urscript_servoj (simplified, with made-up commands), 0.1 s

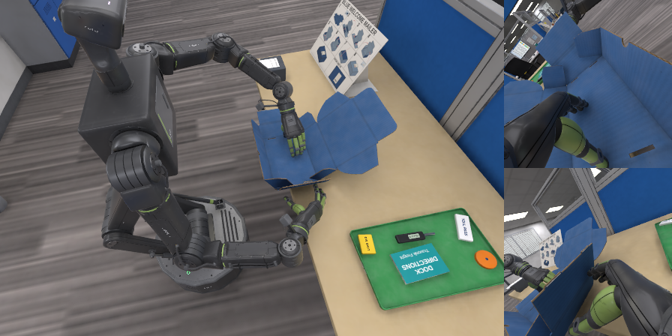R joints 6 19 12 87 93 -69 -8, 467 -200 856, -3 94 -35, 98 9 16, 92, tips 15 -7 124, 21 99 126, 4 100 125, -12 101 122, -27 97 106. L joints 73 33 -98 79 110 -41 -58, 504 71 795, 7 -2 -100, -6 100 -2, 96, tips 17 9 124, 21 -102 125, 5 -102 125, -13 -104 122, -28 -101 104. Torso joints 413. Base. Camera 271 -638 1664, 5 58 -81, 98 -19 -7
right: servoj([0.1012, 0.3331, 0.2125, 1.5254, 1.6256, -1.2059, -0.1459])
right: rq_move(11)
right: set_thumb([0.015, -0.007, 0.124])
right: set_index([0.021, 0.099, 0.126])
right: set_middle([0.004, 0.100, 0.125])
right: set_ring([-0.012, 0.101, 0.122])
right: set_little([-0.027, 0.097, 0.106])
left: servoj([1.2709, 0.5733, -1.7050, 1.3713, 1.9131, -0.7190, -1.0065])
left: rq_move(0)
left: set_thumb([0.017, 0.009, 0.124])
left: set_index([0.021, -0.102, 0.125])
left: set_middle([0.005, -0.102, 0.125])
left: set_ring([-0.013, -0.104, 0.122])
left: set_little([-0.028, -0.101, 0.104])
set_torso([0.413])
set_base([0.000, 0.000, 0.0000])

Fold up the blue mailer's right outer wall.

right: servoj([0.2485, 0.3276, 0.1465, 1.3631, 1.5553, -1.1628, -0.0923])
right: set_thumb([0.015, -0.008, 0.124])
right: set_index([0.021, 0.100, 0.125])
right: set_little([-0.028, 0.100, 0.105])
left: servoj([1.2469, 0.5627, -1.7104, 1.3400, 1.9146, -0.7204, -1.0316])
left: rq_move(1)
left: set_thumb([0.015, 0.008, 0.124])
left: set_index([0.021, -0.102, 0.126])
left: set_middle([0.004, -0.102, 0.126])
left: set_little([-0.028, -0.103, 0.104])
set_base([0.000, 0.000, 0.0001])
